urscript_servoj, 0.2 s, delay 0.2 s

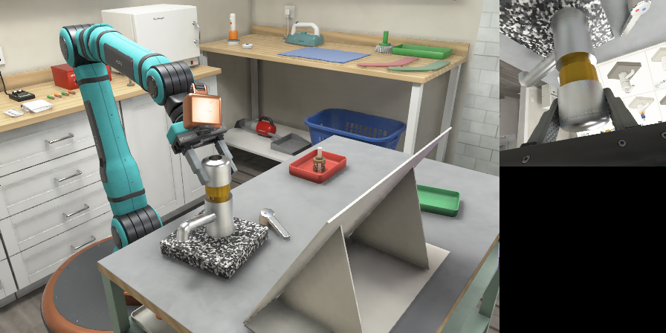R joints 26 -25 121 0 37 0, 515 -218 170, 66 -31 -68, 43 90 0, 57. Camera 933 -883 551, -42 80 -43, 89 45 -3
servoj([0.4479, -0.4353, 2.1140, 0.0040, 0.6455, -0.0049])
rq_move(122)

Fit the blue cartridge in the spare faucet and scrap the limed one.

servoj([0.4472, -0.4360, 2.1256, 0.0030, 0.6344, -0.0035])
rq_move(146)
